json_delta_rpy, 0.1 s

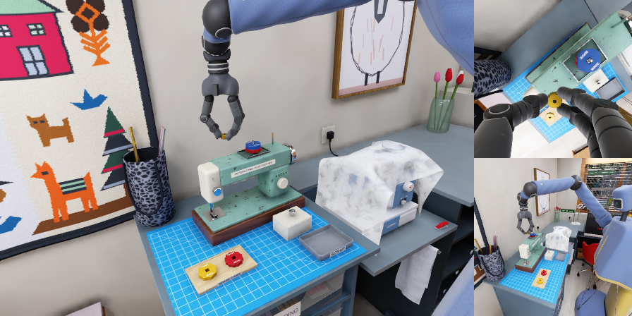R 768 218 1164, 0 1 -100, -64 -77 0, 14, tips 0 -19 176, 15 16 178, -15 18 177. Camera -26 539 1447, 84 -38 -40, -44 -90 -7

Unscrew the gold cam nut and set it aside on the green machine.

{"arm": {"position": {"x": 0.1, "y": 6.0, "z": -14.1}, "rotation": {"roll": -0.3, "pitch": -0.1, "yaw": -10.2}, "grip": 0.00}}
